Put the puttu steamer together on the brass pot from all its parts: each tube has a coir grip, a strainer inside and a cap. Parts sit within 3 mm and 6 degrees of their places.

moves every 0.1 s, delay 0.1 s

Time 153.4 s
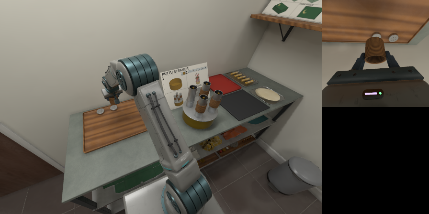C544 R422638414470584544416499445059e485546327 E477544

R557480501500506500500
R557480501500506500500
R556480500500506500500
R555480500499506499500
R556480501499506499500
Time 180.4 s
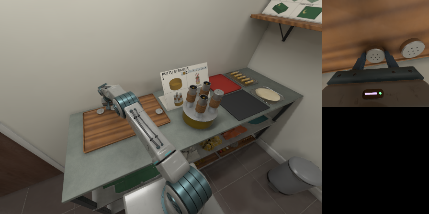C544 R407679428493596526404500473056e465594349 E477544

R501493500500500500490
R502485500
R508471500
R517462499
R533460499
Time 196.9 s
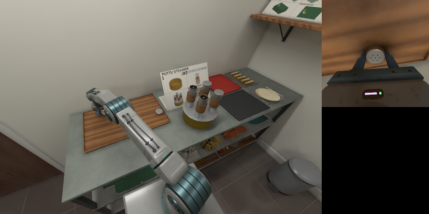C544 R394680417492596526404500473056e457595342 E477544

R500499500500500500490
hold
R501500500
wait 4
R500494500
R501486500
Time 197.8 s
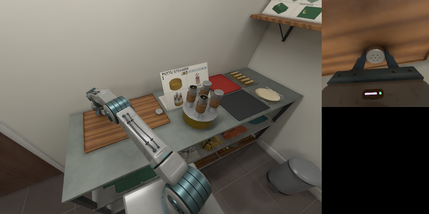C544 R394680417493596526404500473056e457595342 E477544

R506472499
R514463497
R529462495
R543468493499500500500
R552474492
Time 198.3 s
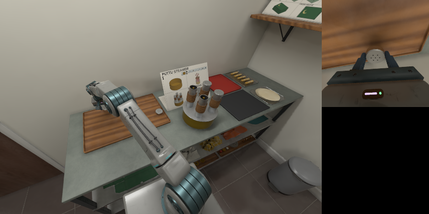C544 R401666416492596526404500473056e461581341 E477544

R554476491
R554478491
R555478491
R555479491
R554479491
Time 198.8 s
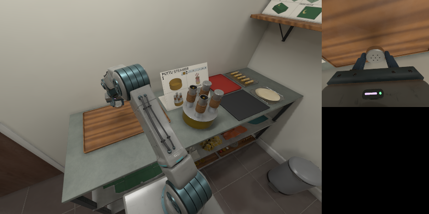C544 R428654412492596526404499473056e478557335 E477544

R553478491
R554478491
R554478491
R554479491
R553479491
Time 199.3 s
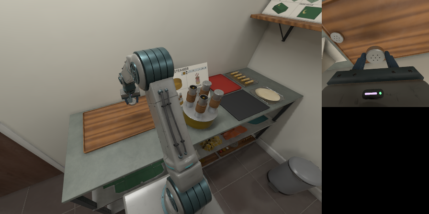C544 R455643407492596526404499473056e495541327 E477544

R554479491
R554478492
R554478491
R553478491
R553479491
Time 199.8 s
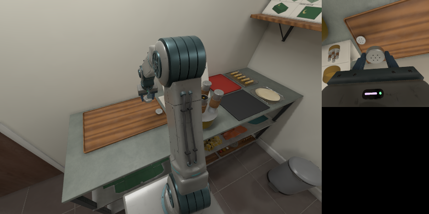C544 R482632403492596526404499473056e510531317 E477544

R554479491
R554479491
R553478491
R553478492
R553478492
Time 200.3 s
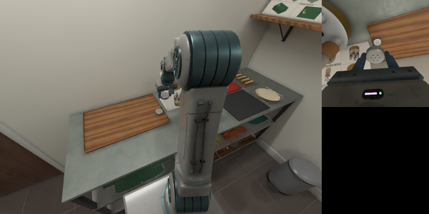C544 R508622398492596526404499473056e520526305 E477544

R554479491
R554479491
R554479492
R553478492
R553479491
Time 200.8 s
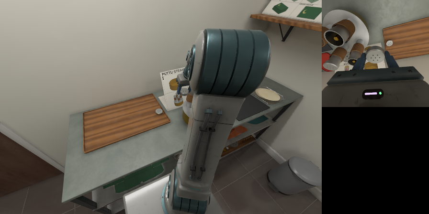C544 R535611394492596526404499473056e525524297 E477544

R552479491
R550483492500501500500
R542494494
R532506495
R518511497
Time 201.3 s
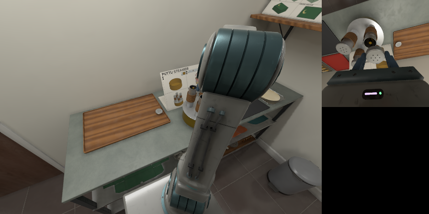C544 R561604390492596526404499473056e530524297 E477544

R507511499
R500506500
R499503500
hold
hold
hold
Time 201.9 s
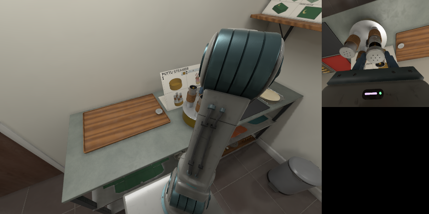C544 R562607390492596526404499474056e531524298 E477544

R500504500
R500509500
R500516501
R500519501
R500518500
R500514500
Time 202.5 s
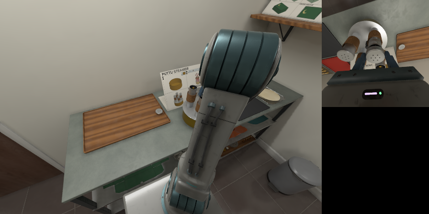C544 R562614390492596526404499474056e531525301 E477544

R500510500
R500508500
hold
hold
hold
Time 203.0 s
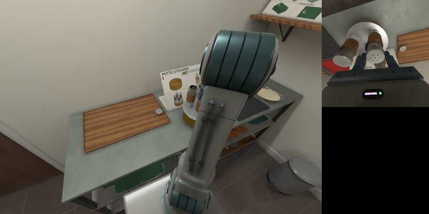C544 R563618390492596526404499474056e532526302 E477544

R500502500
R500504500
R500505500
R500503500500500500517
hold
hold
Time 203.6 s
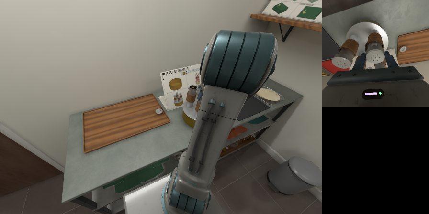C544 R563620390492596526404499474061e532526302 E477544

hold
hold
R500494500
R499487500
R493476503499503500500
R485471507498507500500
